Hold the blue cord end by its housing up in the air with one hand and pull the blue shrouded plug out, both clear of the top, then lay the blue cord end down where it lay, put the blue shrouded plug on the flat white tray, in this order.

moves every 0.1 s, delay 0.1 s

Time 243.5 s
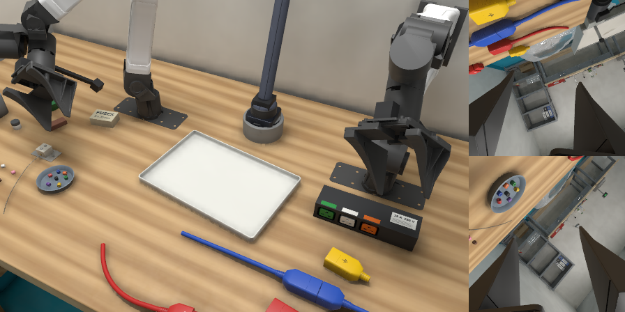C542 R402640430512540409573435480075 L564628361480562424561448441075

hold
R503498498500498501500 L498500498502502498500
R507494495501496503500 L496500494504506494500
R512490489502493506500 L493503491508511490500
R517486482502489510500 L491507488512516486500
R521484478503486512500 L489508487515520485500
R523484476504485513500 L487511487516523485500
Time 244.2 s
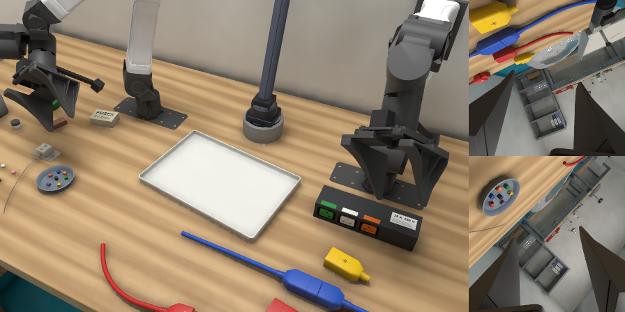C542 R406639427517541410576437485075 L563630359481569430554448434075

R522485474504485513500 L486513487517525486500
R523486473504485513500 L484513487518527487500
R525486472504485513500 L483512486518528489500
R525486473504485513500 L482512485518529491500
R524486474503485513500 L482512485518529494500
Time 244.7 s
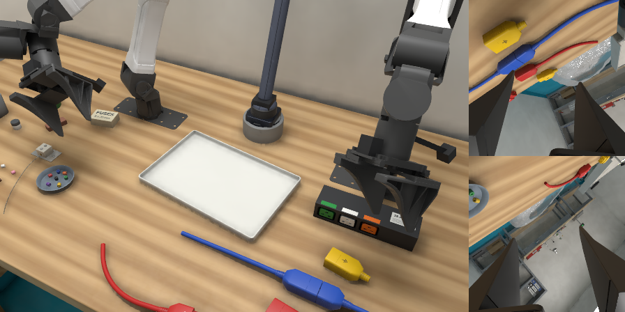C542 R417635419531546417584445501075 L559635353479584450529457415075

R524486474503486512500 L483512486518530496500
R524488473503486512500 L483513486518530498500
R525492471504486511500 L482513486519530500500
R525493469504485511500 L481515486519530503500
R523492468503485510500 L480515486519530506500
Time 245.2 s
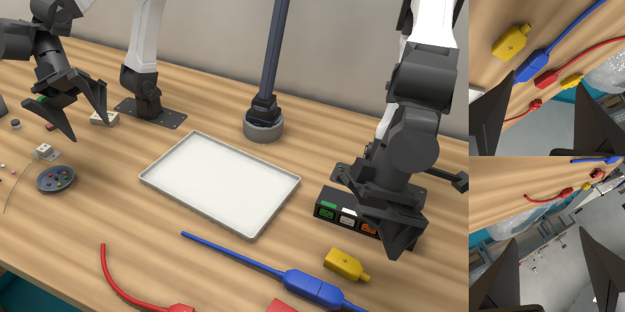C542 R429632411542552426587454517075 L555640347473593475503475403075

R522492468502486511500 L479516486519530509500
R522491470501486511500 L478516487519529511500
R522490472500486512500 L478517488518528514500
R522491474499487511500 L478517490517527517500
R520494477499488511500 L479518493516524519500
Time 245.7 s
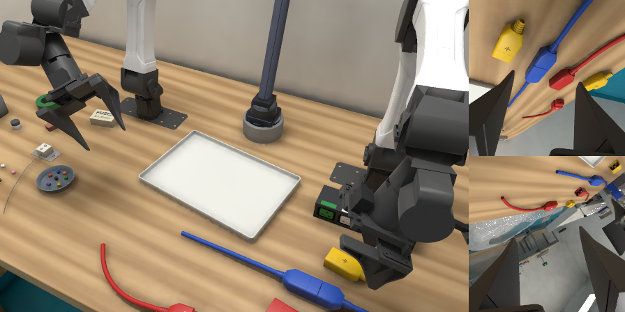C542 R439630402551557436586461533075 L550647341464593503477494403075

R518497482499489510500 L481518496514521520500
R515498485500490509500 L482517498512518519500
R512498487500491508500 L484514500509515518500
R508497490500493507500 L487510500506511515500
L490504500
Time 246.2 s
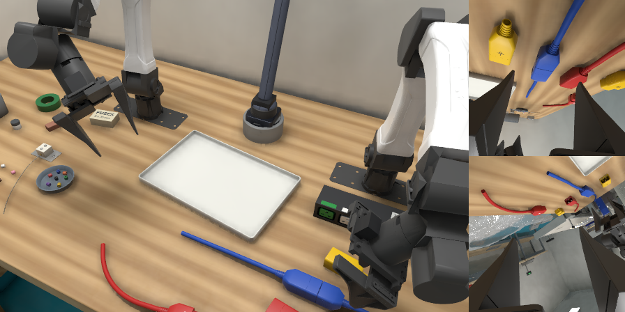C542 R446628397554561442584468544075 L545654339452584524459503409075

hold
hold
L495500499501502504491
R499500498 L491512501502503504500
L485526504504504505491
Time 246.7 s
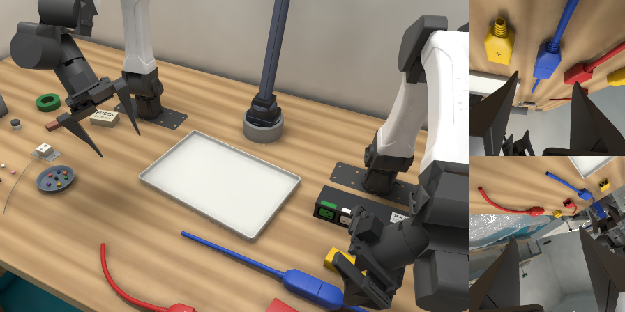C542 R447628397554562443583470547075 L544655340448580528454501411066

L481537507505505506500
L478544509506505507500
L479543511
L482535507504502505488
L486525502501500504500
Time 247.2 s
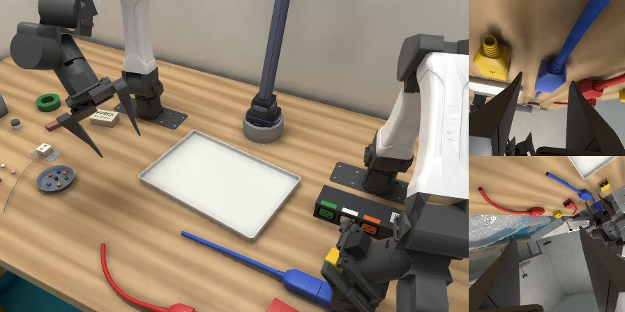C542 R447628397554562443583470547075 L540665343446577535450505413047

L490518501
hold
L495509501
hold
L496506502502499501460
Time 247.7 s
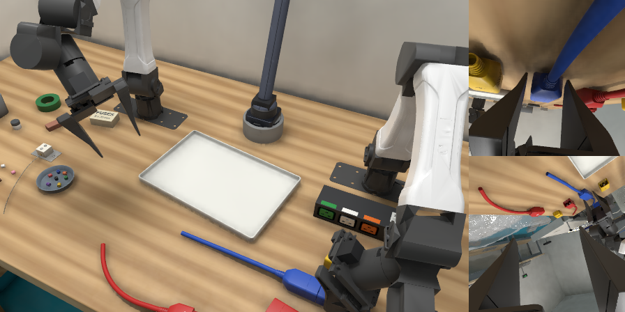C542 R447628397554562443583470547075 L538669342445576535450503414045

L497506503503499501460
L497506504503499501466
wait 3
R507497492500495503500 L498486501501500501500
R515495485499491505500 L498466500499500501500
R526492478498485508500 L496447500499499501500
R535490473497481510500 L492429502
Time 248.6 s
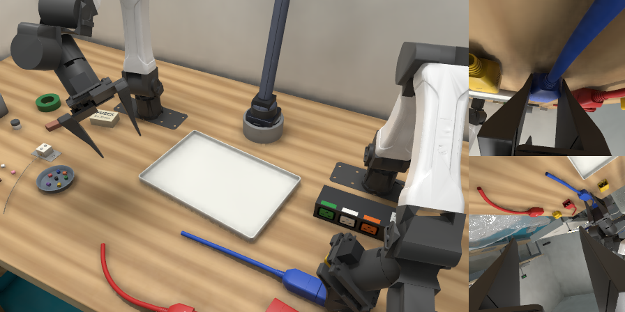C542 R448628396555562444583471548075 L538668342445576535450503413033

R539490469497478512500 L482420508498498501500
R541490467496477513500 L470422520
R540492467496477514500 L455436531500498501500
R538493469495477514500 L443451538500497501500
R537495471495477514500 L436459539500496502500
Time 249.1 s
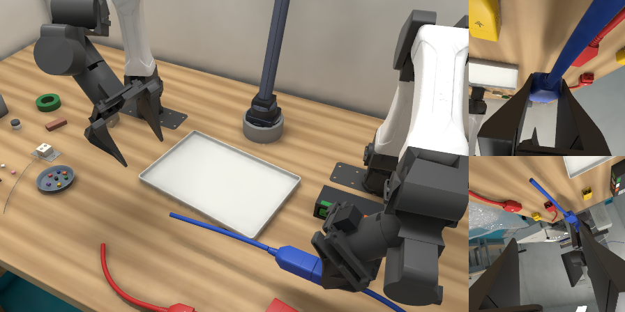C542 R460624387560565453573479565075 L534651341445577530450498414033

R535497472495478513500 L433461536499494503500
R532499475496479512500 L434463532
R529501478497481511500 L438464527
R524502483498484510500 L445467521
R520503487498486509500 L454470514498493505500
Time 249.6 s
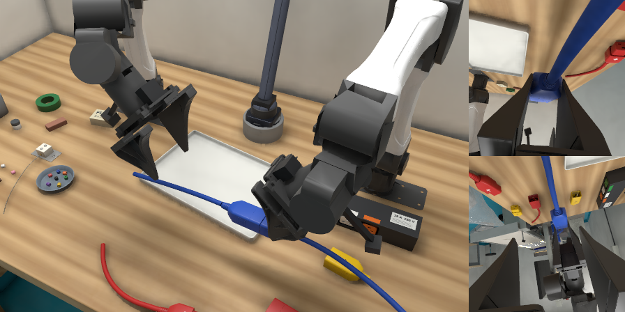C542 R475620375563569464555494583075 L513640356447578533448500415033

R513503493 L467476507
R507504497
hold
hold
hold
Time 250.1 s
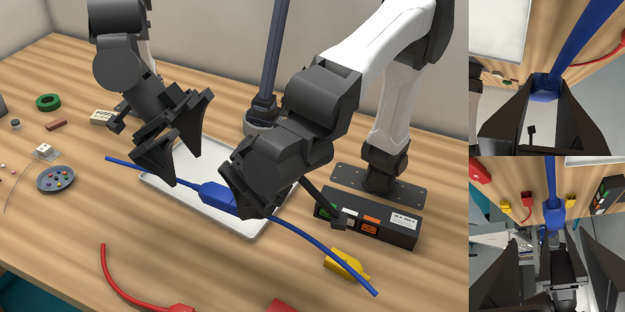C542 R480620372563571469545499589075 L502636362445577532451502413033

hold
hold
R510504496499501498493
R519505495498502493487
R528511492497503489500
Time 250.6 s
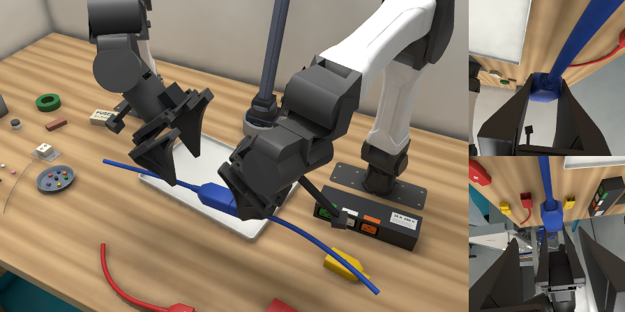C542 R480620372563571469545499589063 L502636362445577531453502412033

R535520491498504487500
R536526489498504487500
R535526485498504489500
R530521483 L493485494
R524516485497502493486
